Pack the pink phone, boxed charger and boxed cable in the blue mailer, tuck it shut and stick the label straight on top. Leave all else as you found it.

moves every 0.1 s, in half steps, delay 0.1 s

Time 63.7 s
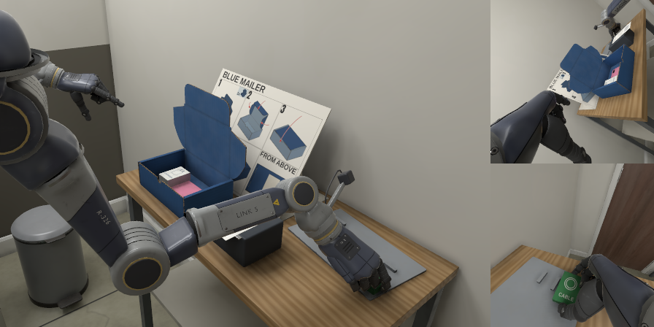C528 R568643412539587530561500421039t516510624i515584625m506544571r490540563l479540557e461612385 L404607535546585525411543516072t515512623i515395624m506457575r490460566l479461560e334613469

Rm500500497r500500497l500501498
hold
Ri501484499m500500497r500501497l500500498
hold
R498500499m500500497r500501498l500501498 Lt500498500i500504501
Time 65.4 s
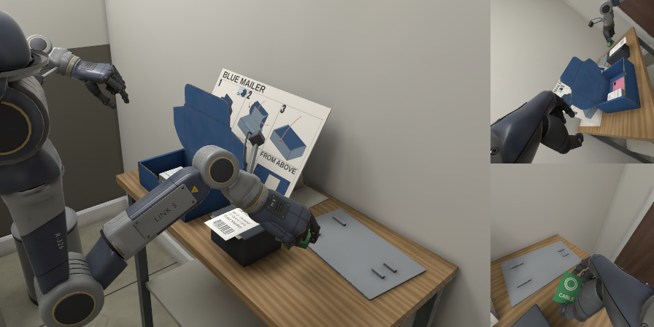C528 R525623422519587545593499462039t515510624i515584626m506545563r490542556l478542550e433620372 L418598531550584518416544531018t515478624i515433625m506457574r490460566l479461560e337609482

R426490557500466500500 L521482491502508501500t501486497i502511497m500500498r500499498l500500498
R431494565502464501500t502515499r500501500 L523482492503508499500t500497500i500499500m500501500r500499500l501500500
R434496571502464501500 L523482492501508498500t500495499i500504499m500500499r500500499l500500499
R436498576500466500500 L523484492501508498500t499505502i498492502m500500501r500500501l500500501
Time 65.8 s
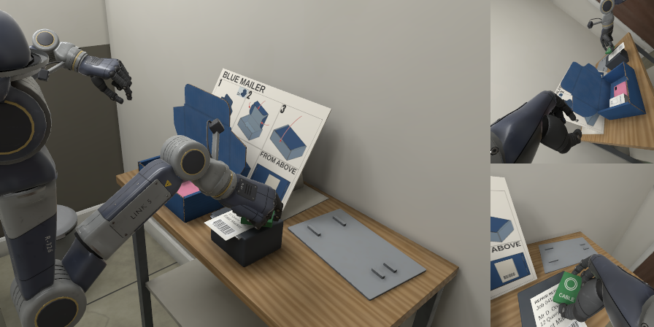C528 R510621434508587548599500485039t515510624i515584626m506545563r490543556l478542550e430620370 L422595530551584516417543536008t516471623i516438623m506457573r490460565l479461559e337607486

R440500577500466500500 L521484491500508500500
R439500579502466501500 L521484491500508500500i499495501m500500501
R439500579502466501500 L521482491501508498500t500501500
R441500578500466500500 L523482490501508498500
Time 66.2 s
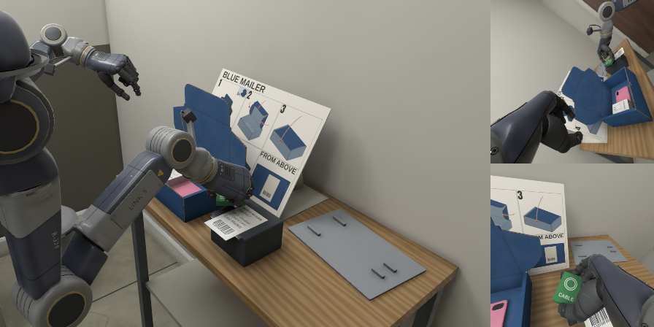C528 R495621452495587549599500511039t516510624i515584626m506545563r490543556l478542551e432620371 L427591528552584512420544541016t515475625i515431625m506457574r490460566l479461560e339604491

R443502579500466500500 L525480491500508500500
R442502582502464501500 L525480491502508501500
R444502583502466501500e542492529 L523482490503508499500
R446502582500466500500 L523482492501508498500
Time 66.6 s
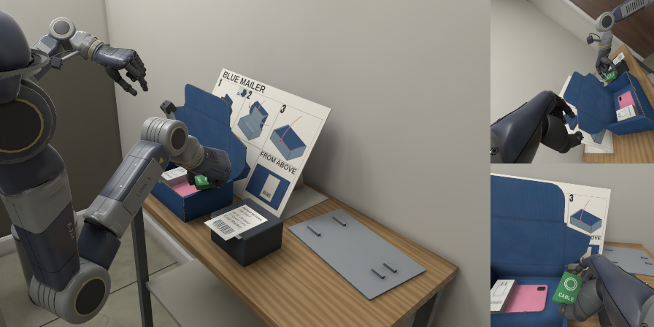C528 R482622470482587545593500538039t516510624i515584626m506545563r490543556l478542551e438620376 L433587526553584510423543546017t515475624i515431625m506457574r490460566l479461560e341601497

R446504582500466500500 L523482492500508500500e509480525
R446504582502466501500 L523482490500508500500e509478525
R463500556502476501500 L516488491501506498500
R486498520
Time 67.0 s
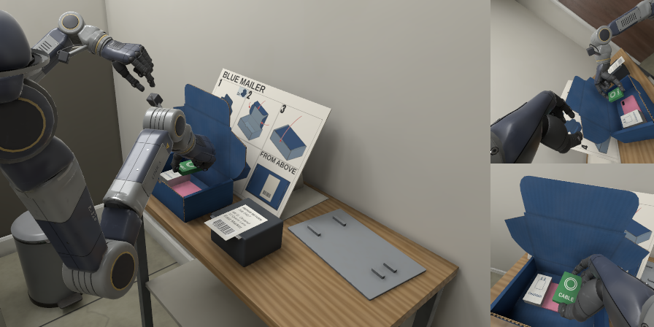C528 R468623491470587538578500562039t516510624i515584626m506545563r490543556l478542551e448616387 L439583525554584506426544552017t515475624i515431625m506457574r490460566l479461560e344597503

R498498499
hold
hold
hold
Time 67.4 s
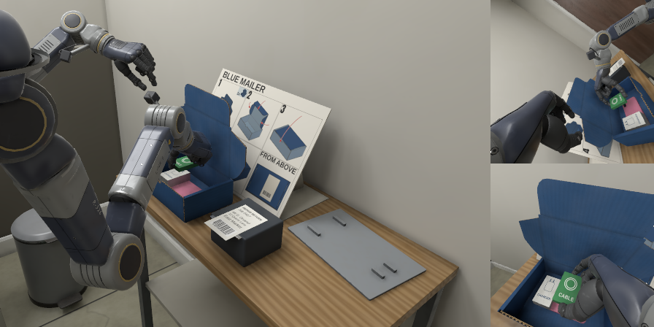C528 R467623492469587538577500564039t516510624i515584626m506545563r490543556l478542551e448616387 L439583525554584506427544552017t515475624i515431625m506457574r490460566l479461560e344597503

hold
L501500498
L499500497
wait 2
R502532501
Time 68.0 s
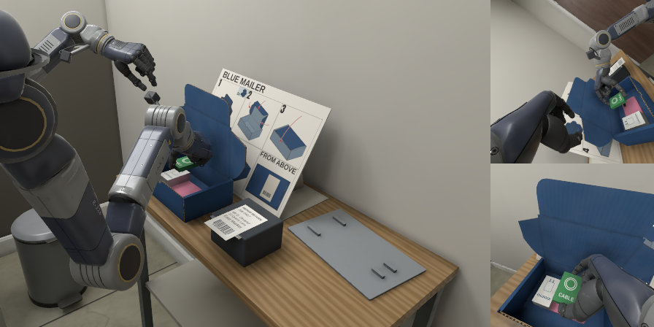C528 R467623492469587538577500564039t516510624i515584626m506545563r490543556l478542551e448616387 L439583525554584506427544552017t515475624i515431625m506457574r490460566l479461560e344597502

R506564502
R506572500
R503566499
R501548498
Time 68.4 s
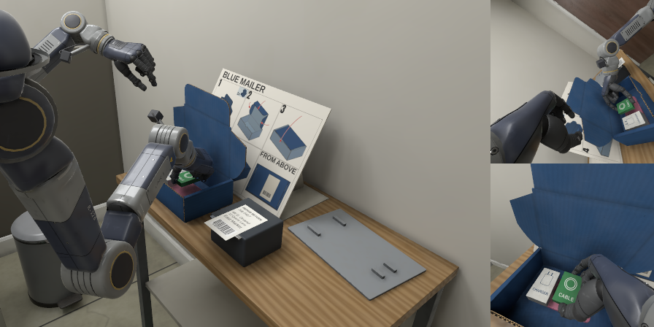C528 R468636493469587538577500564039t516510624i515584626m506545563r490543556l478542551e446617384 L439583525554584506427544552017t515475624i515431625m506457574r490460566l479461560e344597502

R499530497
R500512496
hold
Rt499515499
